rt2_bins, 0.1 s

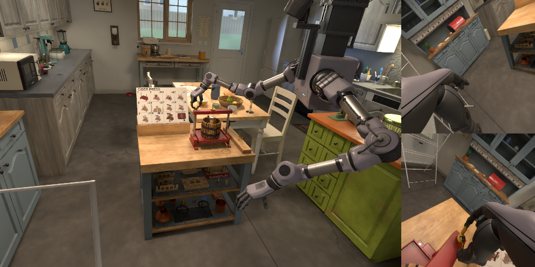R 671 -396 1063, 2 0 -100, 85 53 1, 30, tips 15 15 124, 23 76 126, 5 45 63, -12 43 56, -28 40 51. L 331 482 951, 0 0 -100, -100 0 0, 96, tips 15 12 123, 26 -105 124, 5 -106 125, -16 -106 122, -40 -102 103. Base. Camera 537 1291 1653, 4 -90 -43, -99 -8 7

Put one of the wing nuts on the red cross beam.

0 128 128 128 128 128 116 214 128 128 128 128 128 128 128 128 128 128 128 128 128 128 128 128 128 128 128 128 128 0 128 128 128 128 128 128 128 128 128 128 128 128 128 128 128 128 128 128
